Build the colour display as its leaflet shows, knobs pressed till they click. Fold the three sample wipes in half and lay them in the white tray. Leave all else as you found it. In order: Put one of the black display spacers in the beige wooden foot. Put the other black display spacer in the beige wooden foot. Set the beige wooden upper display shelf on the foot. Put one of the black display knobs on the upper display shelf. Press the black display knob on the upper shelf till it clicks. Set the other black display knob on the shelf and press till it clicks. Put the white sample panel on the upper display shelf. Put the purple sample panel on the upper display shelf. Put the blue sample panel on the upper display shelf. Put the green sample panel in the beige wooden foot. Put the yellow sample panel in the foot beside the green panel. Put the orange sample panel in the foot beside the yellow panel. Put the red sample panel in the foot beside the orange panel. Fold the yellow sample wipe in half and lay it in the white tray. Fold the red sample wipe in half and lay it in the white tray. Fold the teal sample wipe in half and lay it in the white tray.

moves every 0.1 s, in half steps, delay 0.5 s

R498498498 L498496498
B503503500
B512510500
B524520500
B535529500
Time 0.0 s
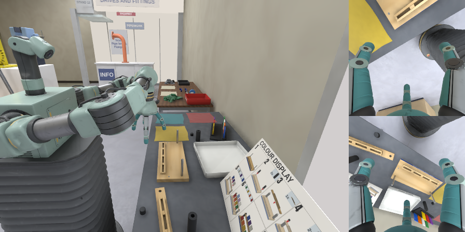C522 R473589420500600500497500600142t500418647i571541647m429541647e461541351 L459604498500600500503500400142t500582647i571459647m429459647e412561548

B541535499
L504504508 B544538499
B543537500
B538532500
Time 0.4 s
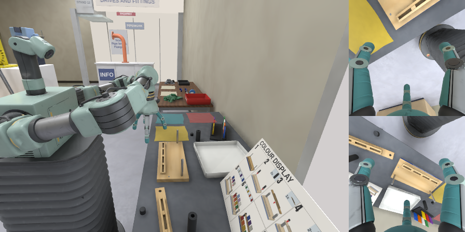C522 R475589421500600500497500600142t500418647i571541647m429541647e462541353 L461603500500600500503500400142t500582647i571459647m429459647e414561549

B530525500
B519516499
hold
hold
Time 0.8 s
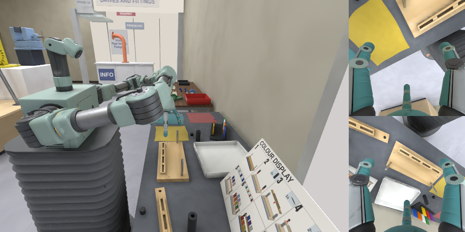C522 R495590438499600499497501600142t500418647i571541647m429541647e478541368 L481604517499600500503500400142t500582647i571459647m429459647e431561564

hold
hold
hold
hold
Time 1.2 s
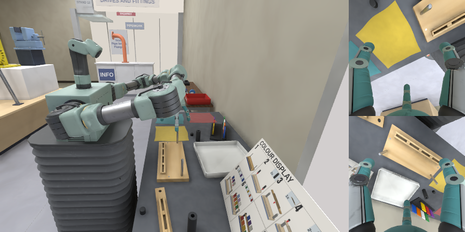C522 R506590448499600499497501600142t500418647i571541647m429541647e491541378 L491604527499600500503500400142t500582647i571459647m429459647e444561576

hold
hold
hold
R499500476500494500500t500505500i496498500m504498500 L506500494500502500500t500495500i495503500m505503500
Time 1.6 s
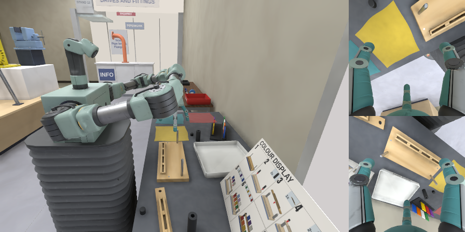C522 R504589446500600500497500600142t500418647i571541647m429541647e491541378 L490603525500600500503500400142t500582647i571459647m429459647e443561575

R503504456500488500500t500512500i490494500m510494500 L520506495500506500500t500488500i489506500m511506500
R510510426500480500500t500511500i490494500m510494500 L540512493500510500500t500488500i490506500m510506500
R513512400500474500500t500509499i491495499m509495499 L554516490500514500500t500491500i491505500m509505500
R515514382500470500500t500506500i491495500m509495500 L562518488500516500500t500494500i490506500m510506500
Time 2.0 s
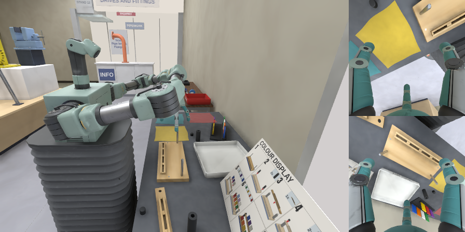C522 R505589448500600499497501600142t500418647i571541647m429541647e491541379 L491604526500600500503500400142t500582647i571459647m429459647e444561576

R516514372500468500500t500505500i490494500m510494500 L564520486502518500500t500495500i490506500m510506500
R514514372500468500500t500506500i490494500m510494500 L564518486502518498500t500495500i491505500m509505500
R514514372500468500500t500507500i490494500m510494500 L564518488500518498500t500493500i490506500m510506500
R514514372500468500500t500508500i490494500m510494500 L564520488500518498500t500492500i490506500m510506500
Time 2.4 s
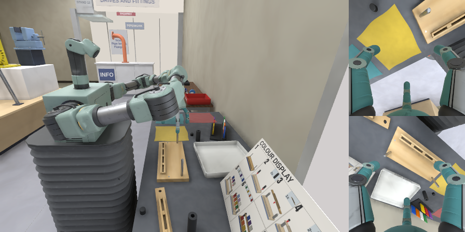C522 R506591438500600499488500599121t500431647i559534647m441534647e490542370 L496605525500600500499500400121t500569647i559466647m441466647e447562574

R516514374500468498500t500508500i490494500m510494500 L566520488500518498500t500492500i490506500m510506500
R516514374500466498500t500508500i495497500m505497500 L566520488500518498500t500492500i496502500m504502500
R516514374500464498500t500508500i496498500m504498500 L566520488500518498500t500491500i496502500m504502500
R513518376500462500500t500508500i496498500m504498500 L564518488500518498500t500491500i496502500m504502500
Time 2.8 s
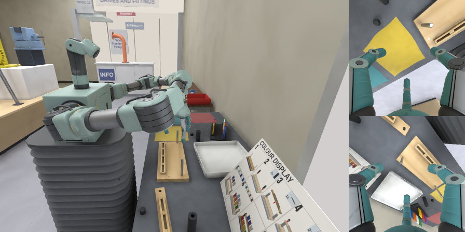C522 R509593418500600500471500596097t500439647i547527647m453527647e485543353 L506609523499600500489500401098t500561647i547473647m453473647e454562569

R513522380500460500500t500500499i498499500m502499500 L566520488502518498500t500498500i498501500m502501500
R513528382500462500500t500509499i486492497m514492497 L566520488502518500500t500491499i486508497m514508497
R513536384500468500500t500504500i499499500m501499500 L566520488500518500500t500496500i499501500m501501500
R513548386498474498500t500505500 L564518488500518500500t500496499i497502499m503502499
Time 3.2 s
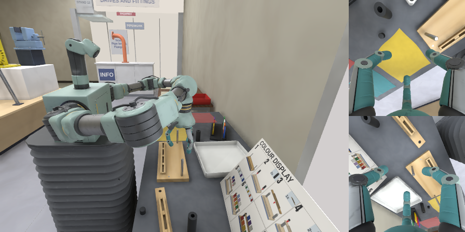C522 R512596401500600500456500590079t500448647i539522647m461523647e479544341 L516612522500600500480500402080t500552647i539477647m461477647e459563565

R511558390498478498500 L564518488500518498500t500499500i505497501m495497501
R511570398498480500500 L564520490500518498500
R509578406500480500500i501501500m499501500 L564520490500516498500
R508578416500480500500 L560518492500516498500
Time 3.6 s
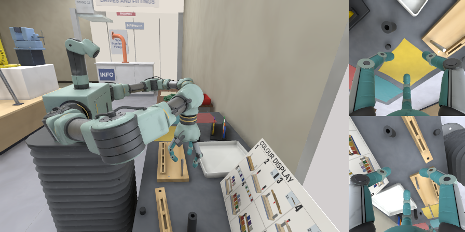C522 R514600382500600501438499579061t500456646i531518646m469518646e471545328 L527616520500600500471500404061t500543647i531482646m469482646e466563558

R506570428500482500500 L552516491500514498500
R504556444498486498500 L540512493500512498500
R501540460498490498500 L530508495
R501524476
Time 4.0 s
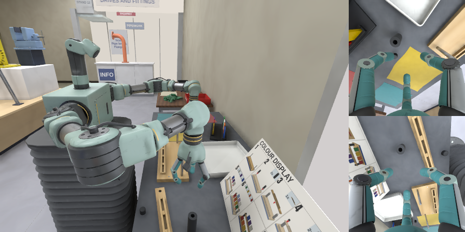C522 R517609365500600500429500570066t500458646i535520647m465520647e463550319 L537619518500600500461500408065t500541646i535480647m465480647e473564550

R500510488500496500500
L500500500500502500500
hold
L498498502
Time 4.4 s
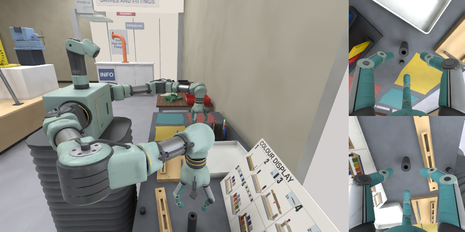C522 R518621354500600500423500563067t500458646i536521647m464521647e459556315 L546622517500600500454500411066t500541647i535480647m465480647e479564542

hold
hold
hold
hold
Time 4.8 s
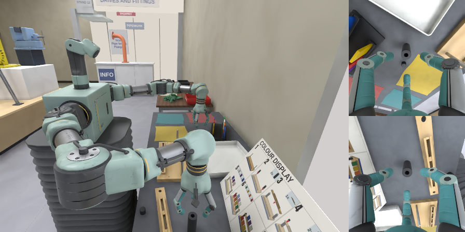C522 R518623351500600500421500562067t500458646i536521647m464521647e458558314 L548623516500600500453500412066t500541647i535480647m465480647e480564539

R496496502 L496496502
R496494504 L494496502
hold
R496494502
L496496502
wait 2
R498508504t500507501i495497500m505497500 L498508500t500495500i496503500m504503500
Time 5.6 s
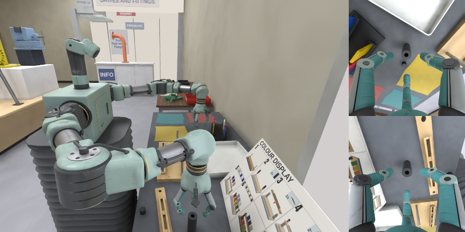C522 R518623352500600500421500561067t500458646i536521647m464521647e458558314 L548622517500600500453500412066t500541647i535480647m465480647e480564539

R498520506t500510501 L498522500
R500540508t500505500i495497500m505497500 L500542500t500495500i495503500m505503500
R502554508t500504500i495497500m505497500 L500556500t500495500i495502500m505502500e506542486
R502564506t500504499i496498499m504498499 L500566500t500496499i495502499m505502499e504548486
R500568504t500511497i489493496m511493496 L498570502t500487496i483509494m517509494e504552486
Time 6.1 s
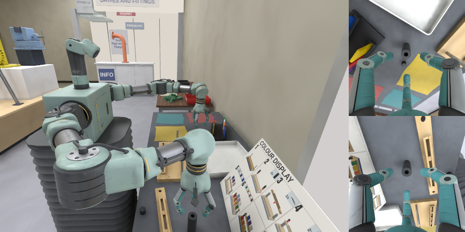C522 R518623352500600500421500562066t500458646i536521647m464521647e458558314 L548622517500600500453500412066t500541647i535480647m465480647e480564540

R498562504t500503499i496498499m504498499 L498564502t500496499i494503498m506503498
R498554502t500497501i501501501m499501501 L498556502t500490498i488507496m512507496
R498542502498500498500 L496544500t500506502i508496503m492496503
R498532502t500497501i503502501m497502501 L496532500t500506502
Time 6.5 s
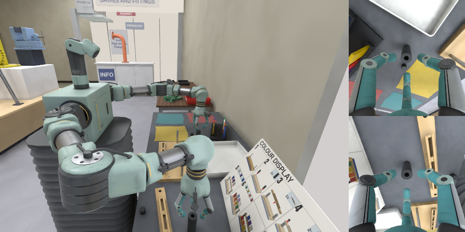C522 R518629353500600500421500561051t500467647i529517647m471517647e459560314 L548629517500600500453500412052t500534647i529483647m471483647e480567539

R498518502 L496520500t500507502i510494503m490494503
R498508502500500500500 Li504498501m496498501
hold
R498498500
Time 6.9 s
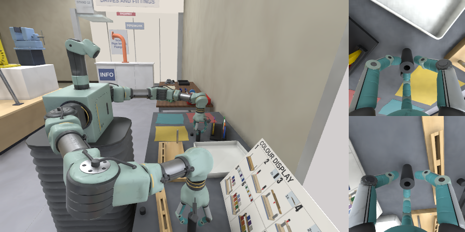C522 R519639353500600500421500561043t500470646i525515646m475515646e460565315 L548639517500600500453500412029t500524644i518489643m482489643e480575538

hold
hold
hold
Rt500504500i497498500m503498500 Lt500496500i497502500m504502500
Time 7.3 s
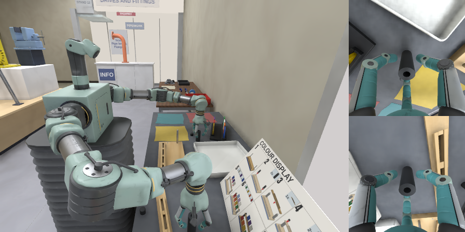C522 R519643353500600500421500562047t500468647i527516646m473516646e460568315 L548643517500600500453500412048t500532646i528484646m472484647e480577538

Rt500505500i496498500m504498500 Lt500495500i496502500
Rt500505500i496498500m504498500 Lt500495500i496502500m504502500
Rt500505500i496498500m504498500 Lt500495500i496502500m504502500
Rt500505500i496498500m504498500 Lt500495500i496502500m504502500
Rt500505500i496498500m504497500 Lt500495500i496502500m504503500
Rt500505500i496497500m504497500 Lt500495500i496502500m504503500
Rt500505500i496497500m504497500 Lt500495500i496502500m504503500
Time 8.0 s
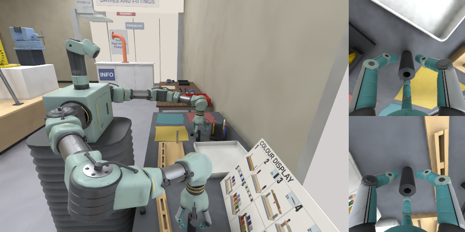C522 R519643353500600500421500562041t500472647i525515646m475515646e460568315 L548643517500600500453500412042t500528646i526485647m475485647e480577538

Rt500500499i499499500m499500500 Lt500501500i496503500m501500500
Rt500510495i488493494m512493494 Lt500495498i495503498m506503497
Rt500519490i477487486m524486485 Lt500485493i483510490m519511490
Rt500519491 Lt500476488i473515482m528516482
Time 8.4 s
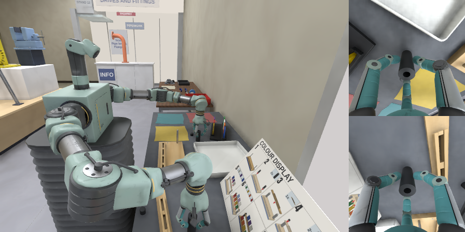C522 R519643353500600500421500562030t500478647i520512646m480512647e460568315 L548643517500600500453500412030t500522647i521488647m479488647e480577538

Lt500481491i478512487m523514486
Ri478487486m522488487 Lt500482491
Lm523515486
hold
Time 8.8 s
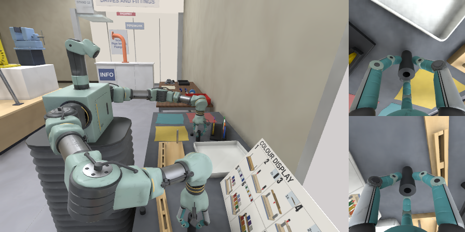C522 R519643353500600500421500562027t500480646i518511646m481511647e460568315 L548643517500600500453500412027t500521647i519489647m481489647e480577538

hold
R498476502 L498482500
R498454502 L498464500
R498420502 L496438500
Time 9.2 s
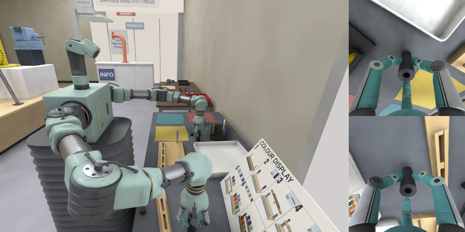C522 R519643353500600500421500562024t500481646i518511646m482510646e460568315 L548643517500600500453500412024t500518646i517490646m482489646e480577538

R496396502 L496418500
R496378506t500519490i475485484m526487485 L496404500t500481490i477511486m524516484
R494374512t500522488i473483481m528485482 L496400502t500479488i474513483m527518481
R493378530t500524487i470482478m531484479 L494400500t500476487i471515481m530519479
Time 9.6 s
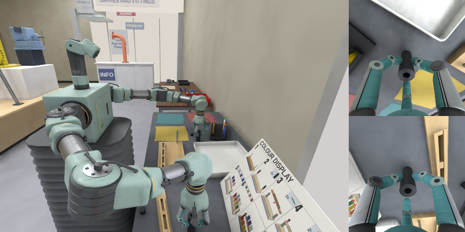C522 R519641353500600500421500562024t500481646i518511646m482510646e460567315 L548641517500600500453500412024t500518646i517490646m482489646e480576538

R493388552e523442527 L490400498t500475486i470516480m531520477
R492408578e535450537 L480404493t500476486
R491430600e545456547 L468408489
R489454614 L451422481
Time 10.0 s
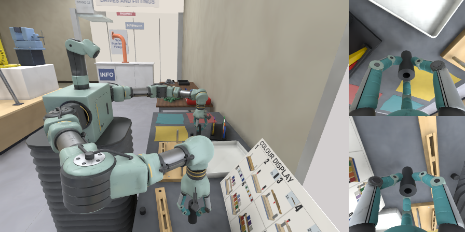C522 R519624353501600500421501562024t500482646i518511646m482510646e459559314 L548628517500600500453500412024t500518646i517490645m481489646e480568539

R489472624 L435438472
R486486626 L421460466e473490539
R486494628 L413478462e475508539
R486498628 L409490459
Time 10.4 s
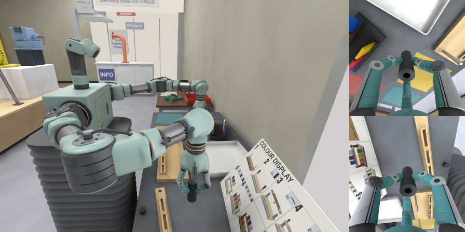C522 R518610361501600500421501562023t500482646i518511646m482510646e461552317 L547615516500600500453500412023t500518646i516490645m481490646e480561540

R488498630 L409498459
R488500630 L409504459
R488504626 L411512460
R489510614 L419516462
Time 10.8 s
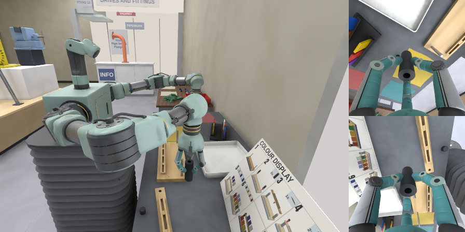C522 R516605380500600499421501562023t500482646i518511646m482510646e469548326 L537606512501600500453500412023t500518646i516490645m481490646e476555545

R489516598 L429518466
R492518578 L443516472
R494518556 L457514479
R495512534 Li471515481m532519477
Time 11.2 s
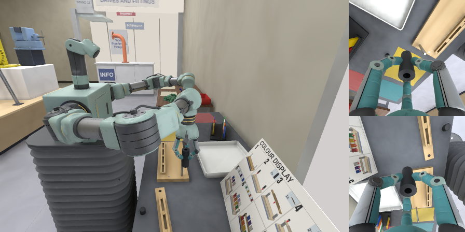C522 R515606401500600499421501562023t500482646i518511646m482510646e479548338 L523606505501600500453501412023t500518646i516490645m481490646e472557552

R496506516502500500500 L484502492
hold
L496498498
hold
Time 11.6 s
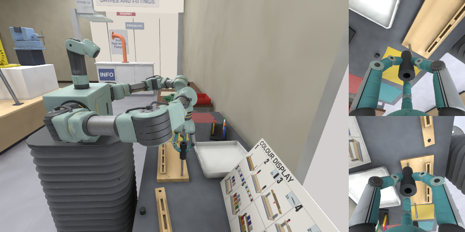C522 R514608416500600499421501562023t500482646i518511646m482510646e486549350 L513609500500600500453500412023t500518646i516490645m481490646e469561555

Ri469482477m531485479
hold
hold
L498498498
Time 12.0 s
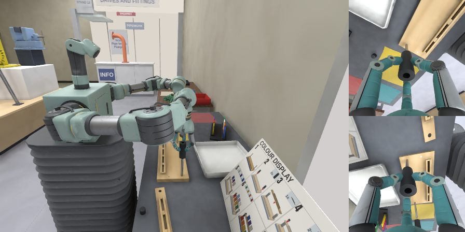C522 R513610420500600500421500562023t500482646i518511646m482510646e488551354 L510610499500600500453500412023t500518646i517490645m481489646e469562555

R498498496 L498498496
hold
hold
L498496498
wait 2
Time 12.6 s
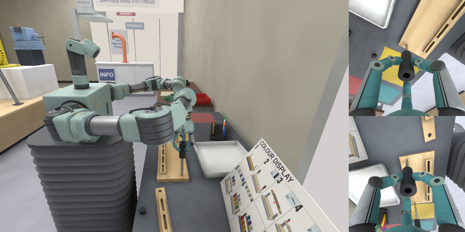C522 R513610420500600500421500562023t500482646i518511646m483511646e487551354 L510610499500600500453500412023t500518646i517490645m481489646e469562555

L498498500t499476486i471514480m532520476
R498500498 L496500500
R498504500 L496504502
R498510500 L496508502
R498512500 L496510502
R498514500 L496512502
R498514498 L496512500
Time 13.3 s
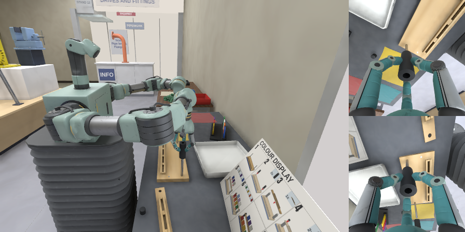C522 R513610419500600500421500562023t500482646i518511646m483511646e487551353 L510610499500600500453500412023t500518646i517490645m481489646e469562555

R496514498 L496512500
R496512498 L498514498
R496512498 L498514498
R498512498 L498514498
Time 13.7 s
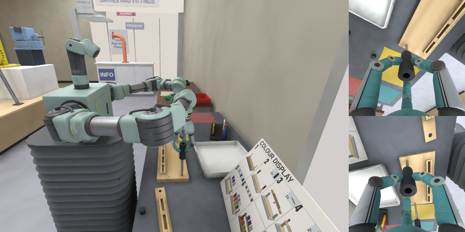C522 R514612419500600500421500562023t500482646i518511646m483511646e488552354 L510612499500600500453500412023t500518646i516490645m481489646e469563555

R498514500 L498512500
R498514500 L498512500
R498514500 L498512500
R498512498t500523487m531486479 L496512498
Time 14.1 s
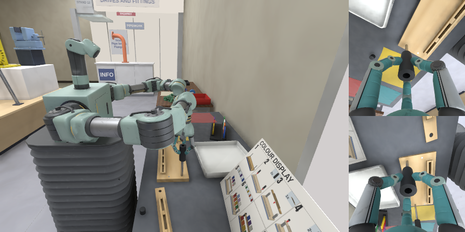C522 R514614419500600500421500562023t500482646i518511646m483511646e488553353 L510614499500600500453500412023t500518646i516490645m481489646e469564556

R498512498 L496512498
R498512498 L498512498
R496514498 L498512500
R496514500 L498512500
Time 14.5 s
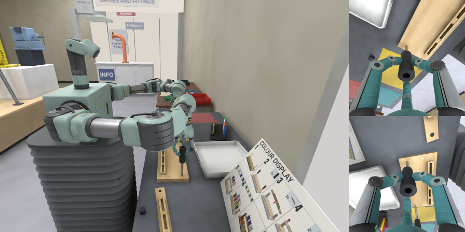C522 R514617419500600500421500562023t500482646i518511646m483511646e488555353 L510617499500600500453500412023t500518646i516490645m481489646e469566556

R498514500 L498514500
R498512500 L498514498t499476486i472514481
R498512498 L498514498
R498512498 L498512498
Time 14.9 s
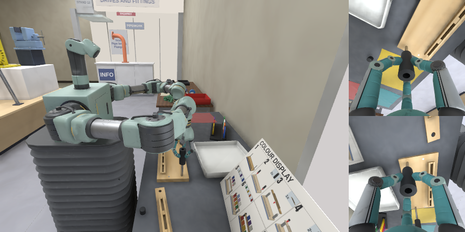C522 R514619419500600500421500562023t500482645i518511646m483511645e488557353 L510619499500600500453500412023t500518646i516490645m481489646e469568556

R498512498 L498512500
R498514498 L498512500
R498514500 L496512500t499476486
R498514500 L496512498t499476486
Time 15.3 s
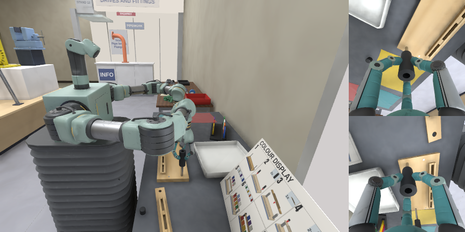C522 R514622419500600500421500562023t500482645i518511646m483511645e488558353 L510622499500600500453500412023t500518646i516490645m481489646e468569556

R496512500 L498514498t499476486
R496512500 L498514500t499476487i472514482
R496512498 L498512500t499476486m532519476
R498514498 L498512500t499476486
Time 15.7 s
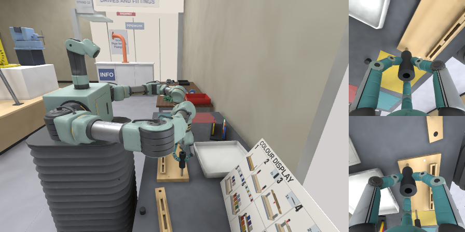C522 R514624419500600500421500562023t500482645i518511646m483511645e488560353 L510624499500600500453500412023t500518646i516490645m481489646e468570556

R498514498 L498512500t499476487
R498514498 L498514500t499476487e504518492
R498514500 L498514498t499476487
R498514500 L498514498t499476486
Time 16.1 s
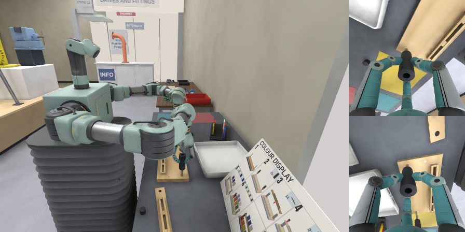C522 R514627419500600500421500562023t500482645i518511646m483511645e489562353 L510627499500600500453500412023t500518646i516490645m481489646e468572556

R498512500 L498512500t499476486
R498512498 L496512500t499476486
R498512498i468483477m531486480 L496512500t499476486
R498514498 L498512500t499476486
